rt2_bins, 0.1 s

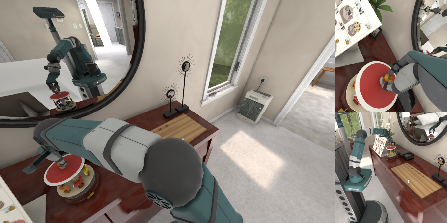R 295 603 216, 0 0 -100, 39 92 0, 13, tips 15 28 125, 15 67 126, 6 45 69. Base. Camera 27 174 675, 80 0 -60, 0 -100 0

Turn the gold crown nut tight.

0 128 128 128 128 128 128 210 124 129 128 132 127 128 128 128 128 128 128 128
